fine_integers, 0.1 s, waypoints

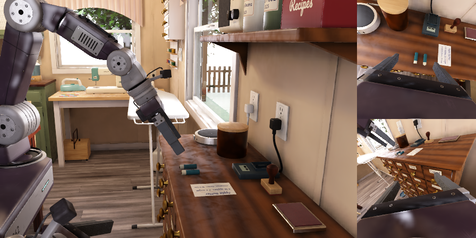R 379 -187 -3, 66 67 -34, 69 -72 -6, 110. L 508 125 80, 55 -3 -84, -6 -100 0, 110. Camera 403 -694 348, 13 96 -24, 99 -13 1
37939,-18676,-275,-21002,-7944,-14244,11000,50838,12539,8021,29931,-837,8914,11000

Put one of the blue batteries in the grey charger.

37864,-18675,-846,-21010,-7945,-14259,11000,50868,12548,7461,29927,-835,8937,11000
